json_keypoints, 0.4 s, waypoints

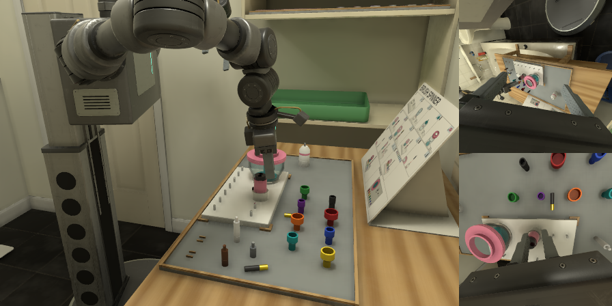R 488 -302 113, 14 16 -98, -7 -98 -17, 25. L 340 136 331, -6 -60 -80, 51 67 -53, 110. Base. Camera 420 -1072 440, -3 94 -35, 100 3 -2
{"right": {"points": [470.8, -321.2, 230.5, 489.8, -279.6, 117.3, 486.5, -324.3, 109.5]}, "left": {"points": [346.7, 207.3, 427.1, 373.3, 179.5, 296.2, 306.5, 92.3, 365.7]}, "base": [0.0, 0.0, 0.000]}

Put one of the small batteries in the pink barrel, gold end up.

{"right": {"points": [476.5, -327.0, 224.5, 511.6, -296.9, 111.4, 481.3, -329.6, 102.5]}, "left": {"points": [346.6, 207.2, 427.3, 373.2, 179.4, 296.4, 306.4, 92.1, 365.8]}, "base": [0.1, 0.0, 0.001]}
